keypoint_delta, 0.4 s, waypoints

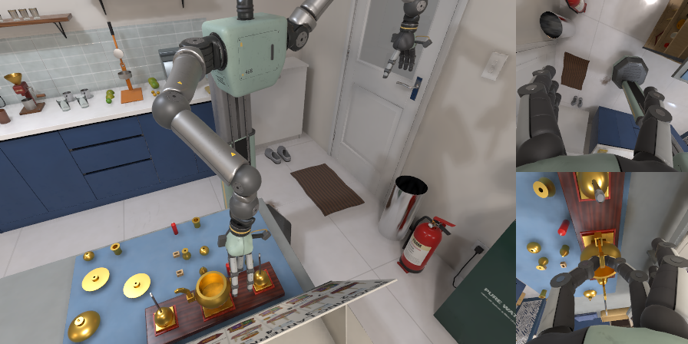R -97 722 445, -19 97 -17, 39 -8 -92, 0, tips 0 -10 144, 23 78 145, 0 8 146, -23 83 143. L 564 389 1133, 0 100 0, -79 0 -61, 126, tips 0 76 145, 23 -74 147, 0 -74 147, -23 -74 147. Base. Camera 906, -2 63 78, 100 3 0

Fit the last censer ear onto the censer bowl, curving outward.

R499507500502499497499500505t500511495i500500500m500483491r500500500 L500500501500500499500500499 B500500500
